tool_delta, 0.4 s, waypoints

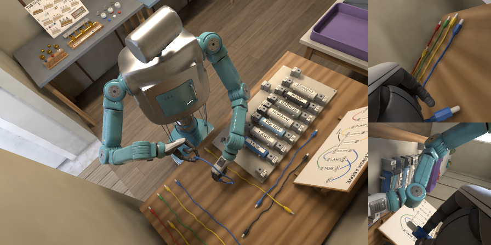R -123 837 284, 71 53 -47, 55 0 84, 3, tips 15 34 124, 16 59 125, 6 45 62. L -35 1102 261, 2 94 -33, 76 20 62, 17, tips 15 -24 124, 15 -69 126, 6 -43 74. Base. Camera 1147, -18 87 47, 98 20 0

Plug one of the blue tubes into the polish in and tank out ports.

R500500500500500500497t501516495i503485494m500500500 L501499518500500500501t500500500i500499500m500500500 B500500500
